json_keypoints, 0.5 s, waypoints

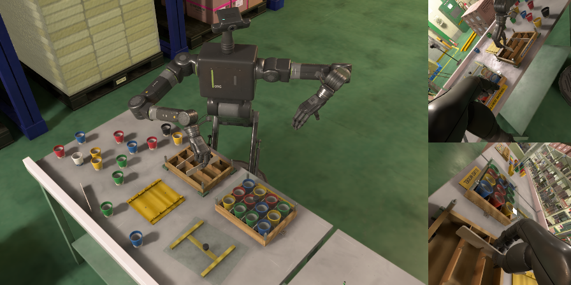R 506 -39 944, 17 -5 -98, 69 72 9, 0, tips 15 40 124, 24 53 126, 6 54 125, -10 42 56, -22 42 51. L 353 400 1117, 0 0 -100, -50 87 0, 96, tips 15 12 123, 21 -106 124, 4 -106 125, -13 -107 122, -28 -104 102. Base. Camera 1808 300 2265, -73 -16 -66, -18 98 -4
{"right": {"points": [485.5, -33.7, 1062.2, 499.0, -46.5, 943.3, 512.9, -32.1, 945.0], "thumb": [14.6, 39.8, 124.4], "index": [23.8, 53.0, 125.6], "middle": [5.7, 53.9, 124.9], "ring": [-10.1, 42.1, 56.2], "little": [-21.9, 42.0, 50.8]}, "left": {"points": [352.6, 399.5, 1237.2, 323.8, 450.3, 1117.4, 381.5, 349.7, 1117.0], "thumb": [15.1, 12.0, 123.1], "index": [21.1, -105.7, 124.2], "middle": [4.0, -106.2, 125.3], "ring": [-12.6, -106.9, 121.5], "little": [-28.1, -104.4, 102.2]}, "base": [0.0, 0.0, 0.000]}

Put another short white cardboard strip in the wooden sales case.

{"right": {"points": [467.8, -19.6, 1046.2, 482.9, -30.0, 927.1, 494.5, -13.7, 928.9], "thumb": [15.9, 48.4, 121.3], "index": [22.7, 48.0, 123.7], "middle": [6.0, 50.5, 123.3], "ring": [-10.2, 42.3, 56.1], "little": [-21.4, 41.5, 51.0]}, "left": {"points": [352.8, 399.5, 1237.2, 323.9, 450.2, 1117.4, 381.7, 349.6, 1117.1]}}
